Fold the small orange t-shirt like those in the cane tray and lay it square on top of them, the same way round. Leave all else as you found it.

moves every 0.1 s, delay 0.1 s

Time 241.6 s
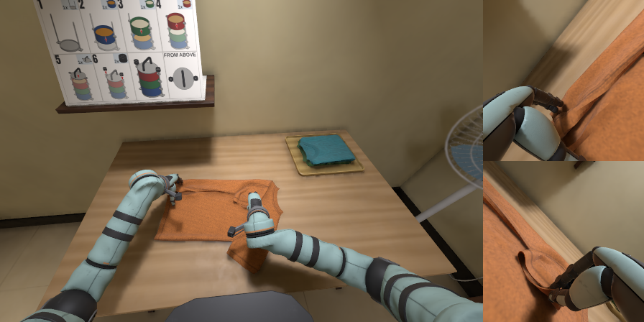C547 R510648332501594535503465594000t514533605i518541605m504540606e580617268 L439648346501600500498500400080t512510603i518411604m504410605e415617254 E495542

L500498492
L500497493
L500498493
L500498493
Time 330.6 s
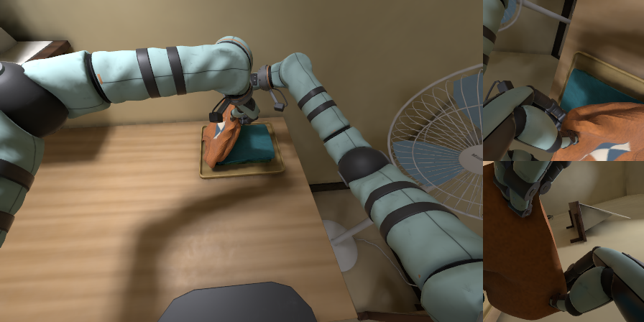C553 R493583379457579543410459485003t510529605i517544606m504546607e564576303 L498583350457579544410459485004t511470605i517452604m502455606e430534298 E495542

R513506500500500501500 L512506501500500501500
R513506500 L512507500
R512506500 L512507500
R512507500 L511507500500501500500
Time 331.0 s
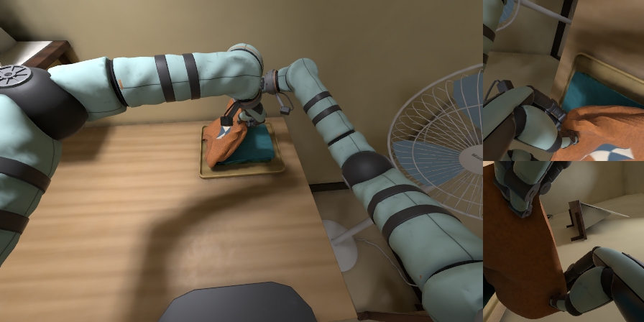C553 R498587379456579544410458486003t510529605i517544606m504546607e567578302 L503587351456579543410458485004t511470605i517452604m502455606e435536298 E495542

R511507500500501501500 L511507500
R511507500 L511507500
R512507500 L511508500500500501500
R511508500 L511508500
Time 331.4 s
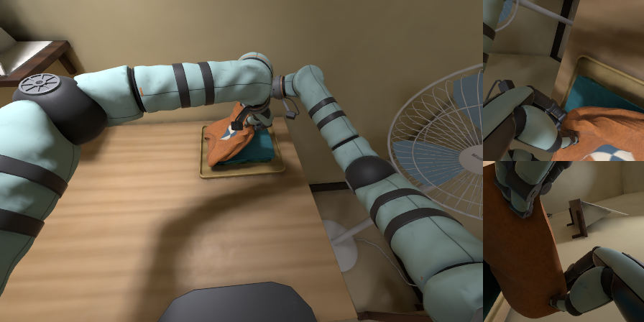C553 R504591380456578544411457486003t510529605i517544606m504546607e569580300 L508591351456579543410458486004t511470605i517452604m502455606e441539299 E495542

R511509500 L511509500
R511509500500500501500 L510509499
R510509500 L509509499501501501500
R509509500 L510509500
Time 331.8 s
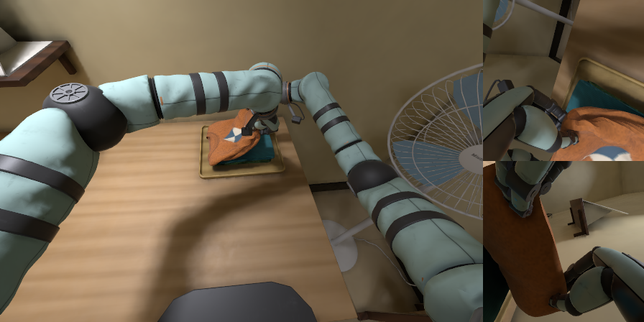C553 R509595381455578544411457486003t510529605i517544606m504546607e571582299 L513595352455578543411457486004t512470605i517452604m502455606e446541299 E495542

R509509499500501500500 L509509500
R509509499 L509509499500500500500
R509508500500500501500 L508509499
R508508500 L507508500500500501500
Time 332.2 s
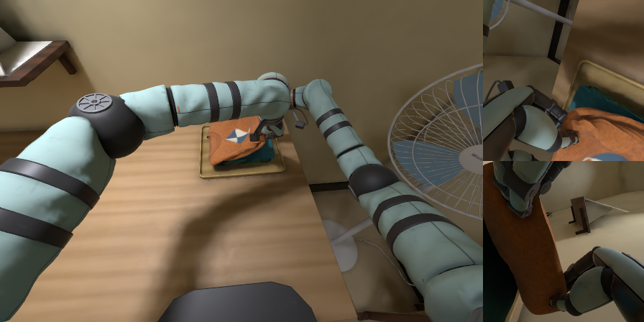C553 R513600381455578544411456487003t510529605i517544606m504546607e572584298 L517600353455578544411456487004t512470605i517452604m502455606e452545298 E495542

R507508499 L507508500
R507508499500501501500 L507508499
R507508500 L506508499500501501500
R506507500 L506508499
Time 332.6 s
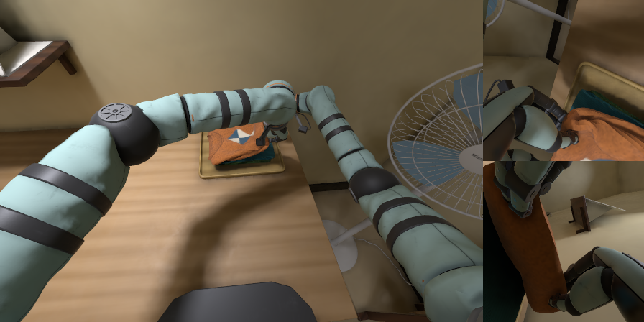C553 R517605382454577544412455488003t510529605i517544606m504546607e573585297 L521605353454577544412455487004t512470605i517452604m502455606e457548297 E495542

R506507499500500501500 L506507500
R506508499 L505507500501500501500
R505507499 L505508499
R504506499500500500500 L504507499500500501500
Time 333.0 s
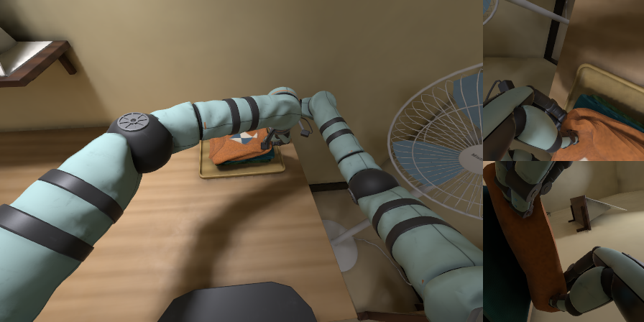C553 R520609382453577544412453488003t510529605i517544606m504546607e572586296 L524609354453576544412453488004t512470605i517452604m502455606e462551296 E495542

R502503499
hold
L499498498
hold
hold
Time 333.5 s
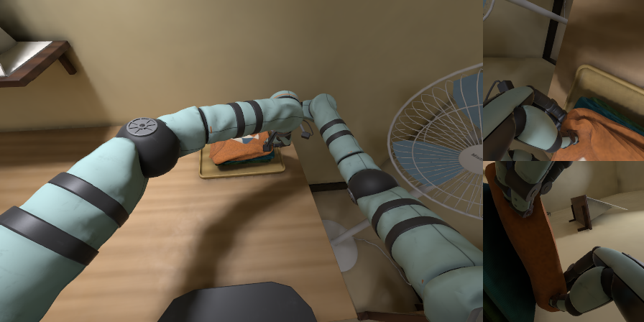C553 R520611382453577544412453488003t510529605i517544606m504546607e572586297 L525610354452576544413453488004t512470605i517452604m502455606e464552295 E495542

hold
L498498499
hold
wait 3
R501499499500500501500 L499500498
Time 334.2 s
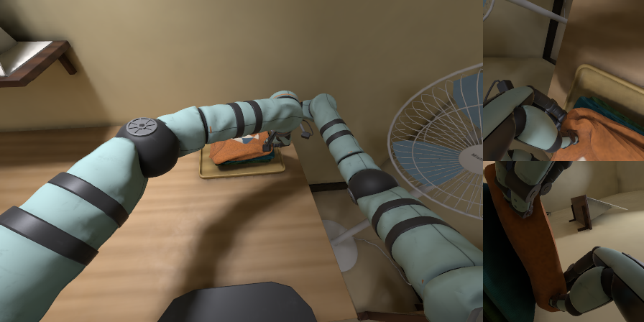C553 R521610382453577544412453488003t510529605i517544606m504546607e572586297 L524610354453576544413453488004t512470605i517452604m502455606e464552295 E495542

R501501499 L500501498
R501502499500501501500 L500502499500500501500
R501502499500501501500 L500502499
R501502498500500501500 L500502499500501501500
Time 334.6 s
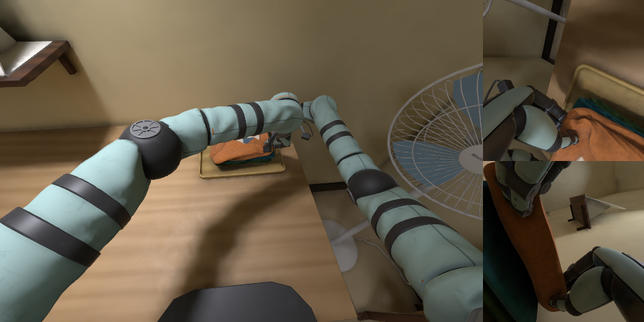C553 R521612383452576544413452489003t510529605i517544606m504546607e572586296 L525612354452576544413452488004t512470605i517452604m502455606e465553295 E495542

R501501498500500501500 L500502499500501501500
R501501499500500501500 L501502498500500501500
R501502499500500501500 L501502498500500501500
L499500499500500501500
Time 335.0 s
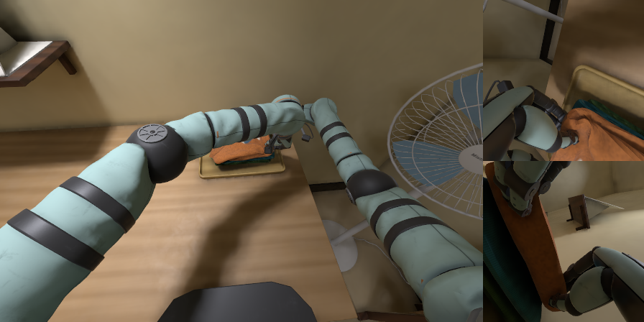C553 R522613383451575544414450489003t510529605i517544606m504545607e571586297 L525613354451575544414450489004t512470605i517452604m502455606e467554294 E495542

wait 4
R499498498
hold
hold
R498497498
R499497498t504514496i500493497m500495497 L499498498500500499500t502485496i501502500m501504498
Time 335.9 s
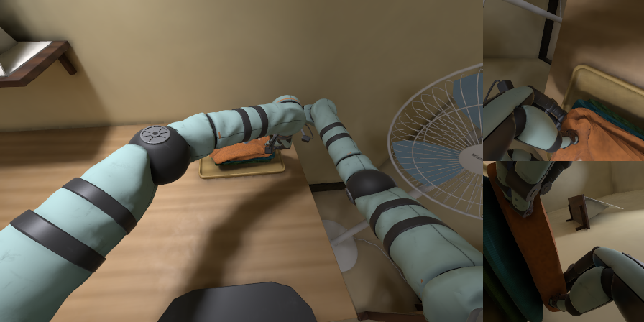C553 R522614383451575544414450489003t510529605i517544606m504546607e571586297 L525614354451575544414450489004t512470605i517452604m502455606e468554294 E495542

R500498498500500498500t502493502i501514503m499515502 L500498498501500497500t501507502i501485504m500485503
R501497498500500496500t502469501i501537501m499535501 L500498498501500496500t501532500i501469502m501464501
R501497498501500496500t502461498i501542498m500538499 L500497499500500497500t501541498i500465500m501462499
R501497498501500496500t501467497i500533496 L500497499500500496500i500472496m501472497
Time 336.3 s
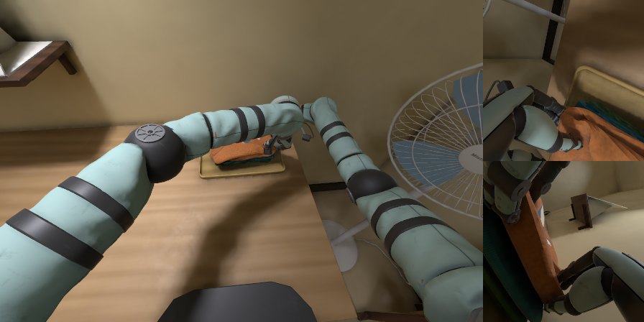C553 R522613383454577544412453489040t512514607i518566609m503567609e572586297 L526614354454576545412453489039t512485607i518432608m503434609e466554294 E495542

R502497499501500496500i500516496m500516496 L501497498501500496500m501484497
R502496499501500495500m500508498 L501497498501500496500m500492498e496498502
R502496498501500494500 L501497499501500494500e494498502
R502496498501500493500 L502496499501500492500
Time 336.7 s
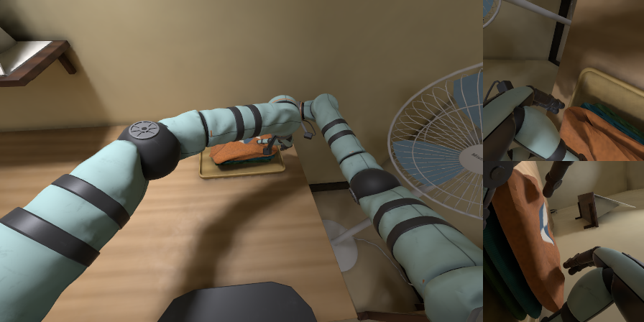C553 R524613383459579545409460488080t513490603i518589604m503589605e573586296 L527613354458579545410459488080t513510603i518414605m503411606e464554295 E495542

R502496499501500493500 L503496498501500492500
R503496499501501493500 L503497498501500493500
R504495498501500493500 L503496499501500493500
R504496498501500492500e505492504 L503495499501500492500
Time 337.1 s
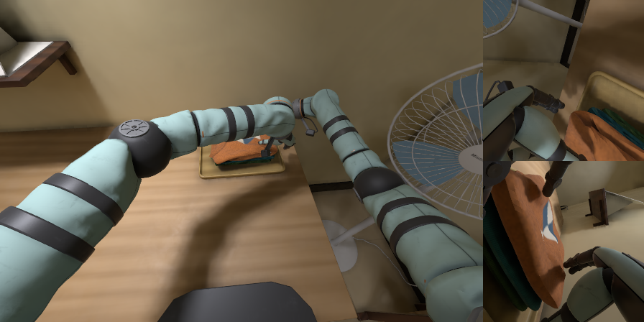C553 R525612383468582547405470488080t513489603i518589604m504590605e575585297 L529613354467582546406469488080t513511603i518414605m503410605e460554296 E495542

R504495499501500492500 L503495499501500492500
R504494499501500493500 L503495499501500493500
R504493498501500493500 L503494499501500493500
R504492498501500493500 L504492499501500493500
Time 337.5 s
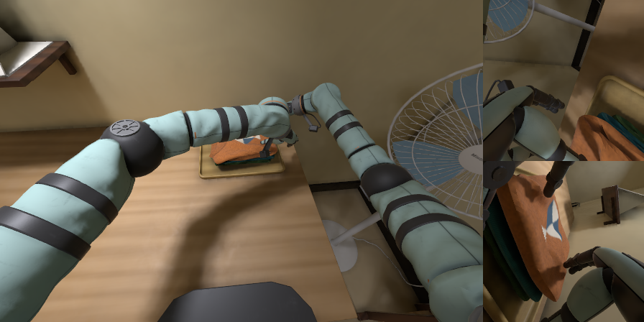C553 R528611383477585548403481488080t513489603i518589604m504590605e578582297 L531611355477585547403480487080t513511603i518414605m503410605e457555297 E495542

R504490499501500493500 L504490499501500493500
R503488499501500493500 L503489498501500493500
R501488498500500493500 L501489498501500493500
R501488497500500494500 L500488497501501494500
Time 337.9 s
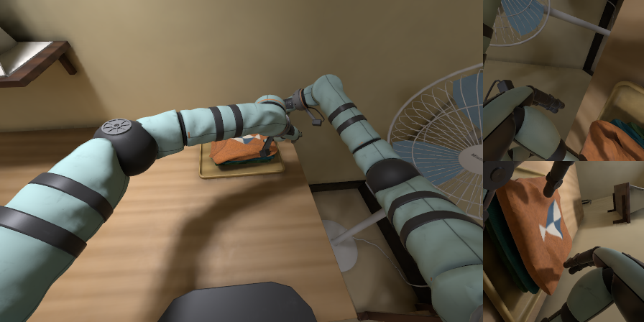C553 R530607383486586549401491488080t513489603i518589604m504590605e579579298 L534607355486586549401491487080t513511603i518414605m503410605e454555298 E495542

R500487497501500496500 L499488498501500496500
R499487497 L499488497500500497500
R499487496500500498500 L499487496500500498500
R498487496500500497500 L498487496500500498500
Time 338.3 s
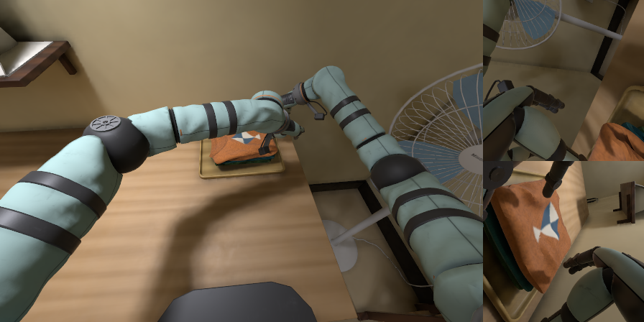C553 R530603383491586549401497488080t513489603i518589604m504590605e581577299 L534603354491587549401497487080t513511603i518414605m503410605e450554298 E495542

R498486496 L498486495500500497500
R498488496500500498500 L497488496
R498493497
hold
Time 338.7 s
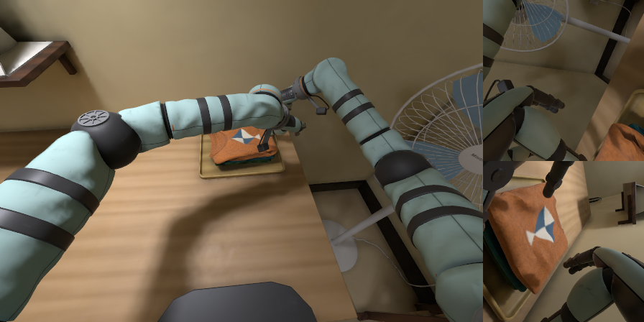C553 R530598382494587549401500488080t513489603i518589604m504590605e582574300 L533598353493587549401500487080t513511603i518414605m503410605e447552299 E495542

hold
hold
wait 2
L493493494500499500500
L487488490499497499500
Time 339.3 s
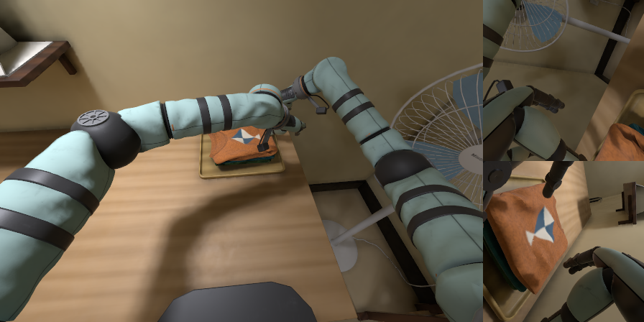C553 R530598382494587549401500488080t513489603i518589604m504590605e582574300 L533598353493587549401500487080t513511603i518414605m503410605e447552299 E495542

L483487488498496499500
L481488487497497500500
L480489487497497500500
L479490487498496500500e480490499
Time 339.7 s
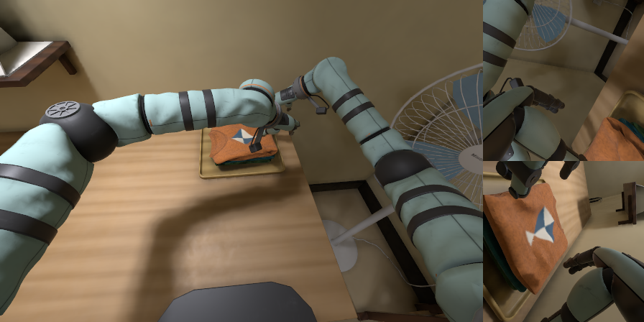C553 R530598382494587549401500488080t513489603i518589604m504590605e582574300 L526593348492588546402500482080t513511603i518414605m503410605e439549299 E495542

L478492487498496500500e479491498
L477494486497496499500e479494498
L475495485496495498500
L472496485496493498500
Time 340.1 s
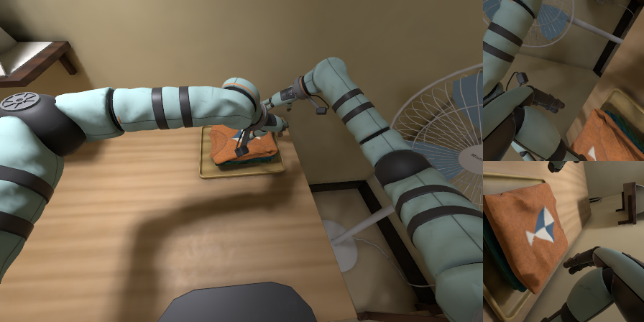C553 R530598382494587549401500488080t513489603i518589604m504590605e582574300 L516591342490590543403501476080t513511603i518414605m503410605e429545298 E495542

L469496484496491497500
L467497482496490497500
L466497481496491497500
L464497482496491497500
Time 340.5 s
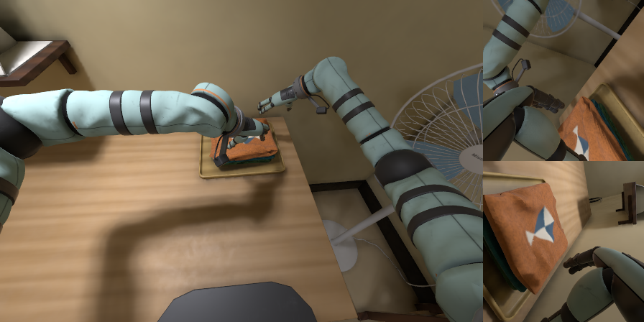C553 R530598382494587549401500488080t513489603i518589604m504590605e582574300 L503590335489593536407503463080t513511603i518414605m503410605e416543295 E495542

L464498483496491498500
L464498483496491498500
L466498484496491497500
L468498485496491497500
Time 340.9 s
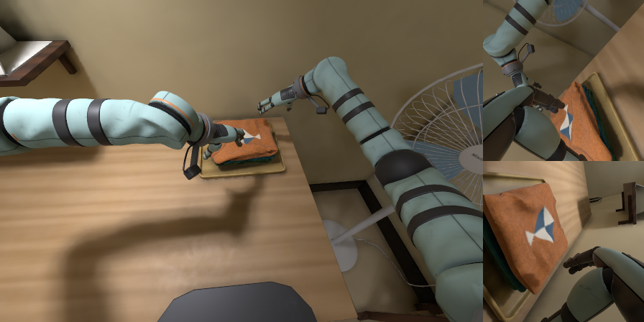C553 R530598382494587549401500488080t513489603i518589604m504590605e582574300 L487589327489595529413505451080t513511603i518414605m503410605e402542288 E495542

L469499486497492497500
L470499488498492497500
L472500488498492496500
L473501488498493496500
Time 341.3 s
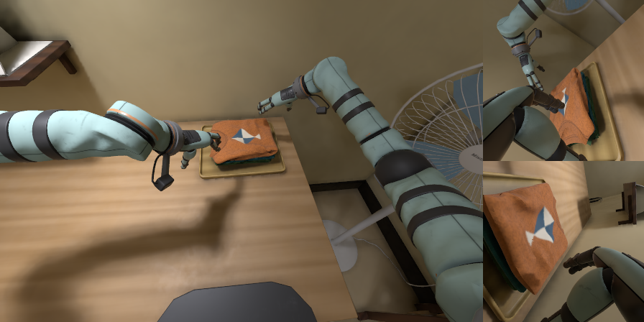C553 R530598382494587549401500488080t513489603i518589604m504590605e582574300 L474589322491596525420508440080t513511603i518414605m503410605e390541279 E495542

L473501488498493496500
L473502488498493497500
L474503489498493497500
L475503490499493496500
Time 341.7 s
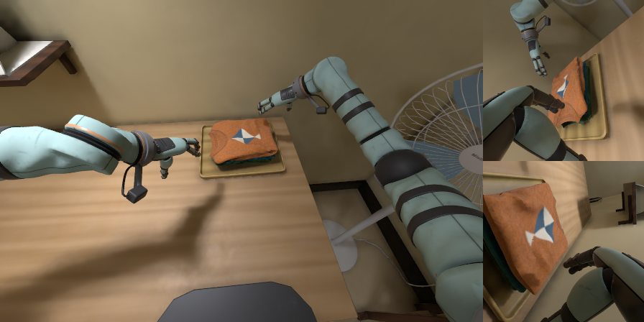C553 R530598382494587549401500488080t513489603i518589604m504590605e582574300 L462591317494598521428510432080t513511603i518414605m503410605e380541268 E495542

L475503490499493496500
L476504491498493496500
L477504492498492496500
L479504492498493497500
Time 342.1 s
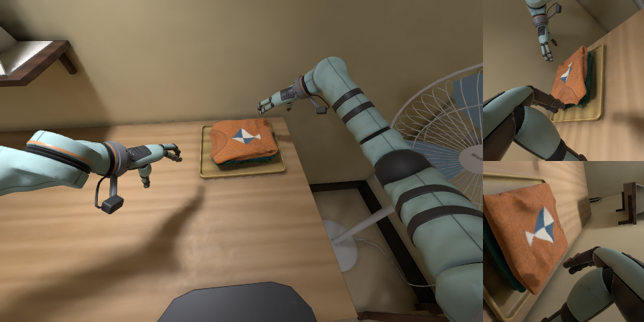C553 R530598382494587549401500488080t513489603i518589604m504590605e582574300 L452593313498598519436513424080t513511603i518414605m503410605e373539256 E495542

L487502495499496498500
L496500498
hold
hold
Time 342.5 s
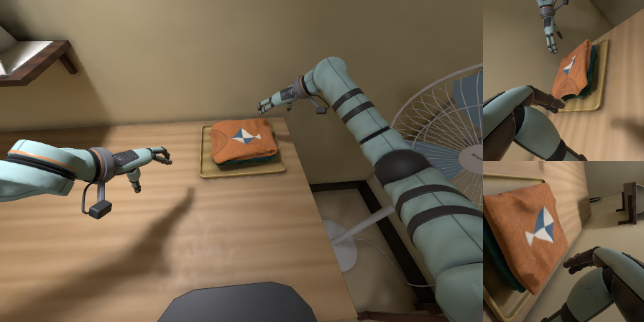C553 R530598382494587549401500488080t513489603i518589604m504590605e582574300 L447594312500598518441514421080t513511603i518414605m503410605e370538249 E495542

hold
hold
L501499499
L502499499
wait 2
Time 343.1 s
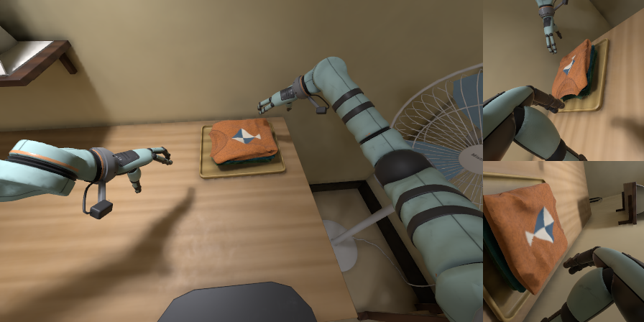C553 R530598382494587549401500488080t513489603i518589604m504590605e582574300 L447594312500598517441514421080t513511603i518414605m503410605e370538250 E495542

hold
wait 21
R490499499
R480500499
R476501498499501500500
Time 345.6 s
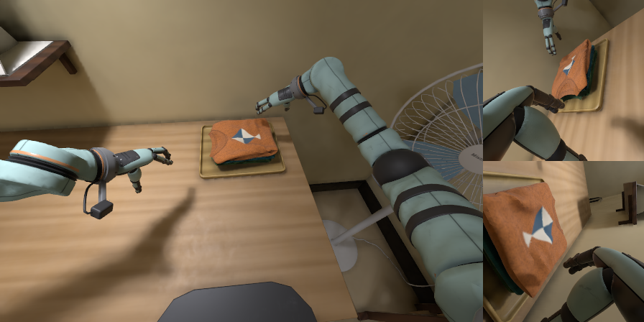C553 R527598382494587549401500488080t513489603i518589604m504590605e581574300 L447594312500598517441514421080t513511603i518414605m503410605e370538250 E495542

R477500498
R478501498499500500500
R480502498499500500500
R481502499499501500500
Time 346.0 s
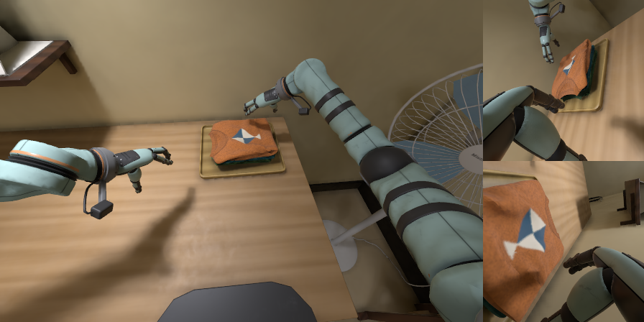C553 R517600382495588548401500488080t513489603i518589604m504590605e575574302 L447594312500598517441514421080t513511603i518414605m503410605e370538250 E495542

R481502499
R482503498499501500500
R482503498
R482503498499500499500
